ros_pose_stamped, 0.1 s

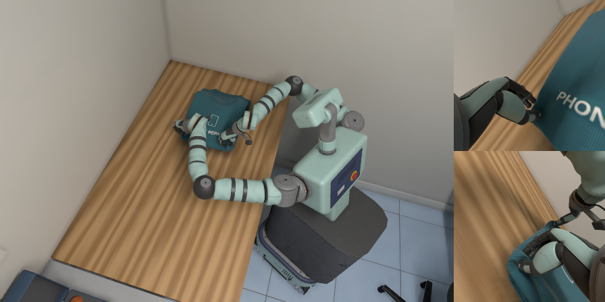R 499 175 866, -2 -9 -100, 74 66 -8, 14, tips 12 26 104, 18 53 105, 4 53 105. L 697 280 867, 9 -3 -100, -97 -21 -8, 15, tips 13 -25 105, 18 -53 106, 3 -53 105. Base. Camera -41 810 2061, 36 -42 -83, -71 -70 5
right_pose: {position: {x: 0.4993, y: 0.1749, z: 0.8656}, orientation: {x: 0.408, y: 0.912, z: -0.046, w: 0.011}}
right_gripper: {position: 0.0142}
right_thumb: {thumb_x: 0.0124, thumb_y: 0.0259, thumb_z: 0.1045}
right_index: {index_x: 0.0180, index_y: 0.0528, index_z: 0.1053}
right_middle: {middle_x: 0.0037, middle_y: 0.0526, middle_z: 0.1050}
left_pose: {position: {x: 0.6966, y: 0.2804, z: 0.8669}, orientation: {x: -0.776, y: 0.629, z: -0.046, w: 0.016}}
left_gripper: {position: 0.0153}
left_thumb: {thumb_x: 0.0129, thumb_y: -0.0251, thumb_z: 0.1048}
left_index: {index_x: 0.0177, index_y: -0.0529, index_z: 0.1057}
left_middle: {middle_x: 0.0034, middle_y: -0.0530, middle_z: 0.1052}
base: {forward: 0.0000, left: 0.0000, turn_left: 0.000}

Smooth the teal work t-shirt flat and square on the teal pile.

right_pose: {position: {x: 0.4976, y: 0.1729, z: 0.8662}, orientation: {x: 0.408, y: 0.912, z: -0.046, w: 0.010}}
right_gripper: {position: 0.0205}
right_thumb: {thumb_x: 0.0125, thumb_y: 0.0227, thumb_z: 0.1045}
right_index: {index_x: 0.0180, index_y: 0.0555, index_z: 0.1053}
right_middle: {middle_x: 0.0037, middle_y: 0.0559, middle_z: 0.1050}
left_pose: {position: {x: 0.6999, y: 0.2814, z: 0.8669}, orientation: {x: -0.776, y: 0.629, z: -0.046, w: 0.016}}
left_gripper: {position: 0.0205}
left_thumb: {thumb_x: 0.0129, thumb_y: -0.0232, thumb_z: 0.1048}
left_index: {index_x: 0.0177, index_y: -0.0549, index_z: 0.1057}
left_middle: {middle_x: 0.0034, middle_y: -0.0551, middle_z: 0.1053}
